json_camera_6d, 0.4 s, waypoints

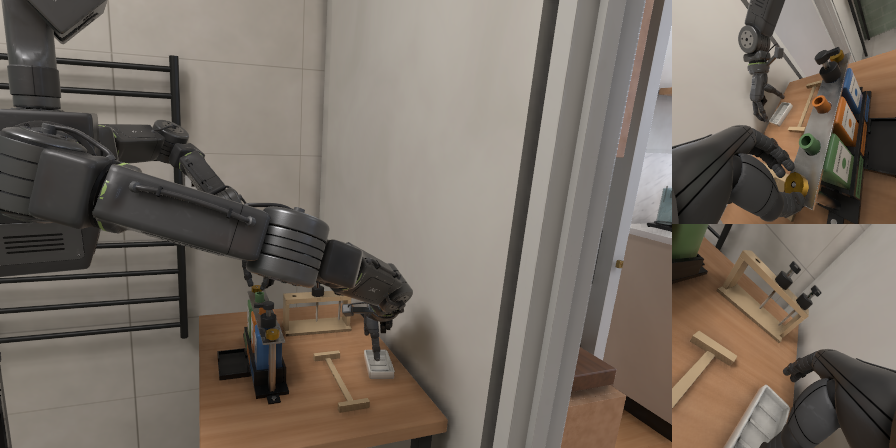R 81 260 937, 2 96 28, -8 -28 96, 81, tips 13 -10 103, 20 89 104, 5 90 105, -8 34 55, -18 33 50. L -187 141 1022, -5 97 22, -94 -12 33, 24, tips 13 -21 105, 20 -57 106, 5 -59 105, -8 -34 55, -18 -33 50. Base. Camera 517, 4 -97 -23
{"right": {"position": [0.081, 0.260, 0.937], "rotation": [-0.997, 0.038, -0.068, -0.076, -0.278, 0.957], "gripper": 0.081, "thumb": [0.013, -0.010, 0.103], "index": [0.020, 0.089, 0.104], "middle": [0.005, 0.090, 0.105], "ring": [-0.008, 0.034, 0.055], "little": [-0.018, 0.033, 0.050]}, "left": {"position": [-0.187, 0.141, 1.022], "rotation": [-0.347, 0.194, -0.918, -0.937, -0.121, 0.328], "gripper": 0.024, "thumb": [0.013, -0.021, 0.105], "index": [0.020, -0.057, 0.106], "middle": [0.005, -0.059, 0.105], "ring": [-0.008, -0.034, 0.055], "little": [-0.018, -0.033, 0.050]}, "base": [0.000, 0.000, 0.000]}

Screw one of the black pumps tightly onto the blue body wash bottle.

{"right": {"position": [0.081, 0.260, 0.937], "rotation": [-0.997, 0.037, -0.068, -0.076, -0.279, 0.957], "gripper": 0.081, "thumb": [0.013, -0.010, 0.103], "index": [0.020, 0.090, 0.104], "middle": [0.005, 0.090, 0.105], "ring": [-0.008, 0.034, 0.055], "little": [-0.017, 0.033, 0.050]}, "left": {"position": [-0.187, 0.150, 1.026], "rotation": [-0.347, 0.195, -0.918, -0.937, -0.120, 0.329], "gripper": 0.003, "thumb": [0.014, -0.039, 0.100], "index": [0.019, -0.045, 0.103], "middle": [0.005, -0.048, 0.103], "ring": [-0.008, -0.034, 0.054], "little": [-0.018, -0.033, 0.049]}, "base": [0.000, 0.000, 0.000]}
